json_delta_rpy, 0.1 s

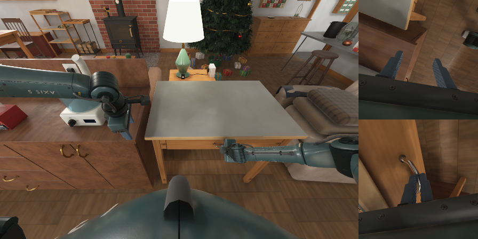R 528 -254 671, 64 -1 -77, -77 -1 -64, 9. L 438 188 942, 21 2 -98, -97 -10 -21, 62. Base. Head 0 45. Camera 109 0 1320, 71 0 -71, 0 -100 0

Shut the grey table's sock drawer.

{"right": {"position": {"x": 1.0, "y": 0.0, "z": 0.0}, "grip": 0.00}}
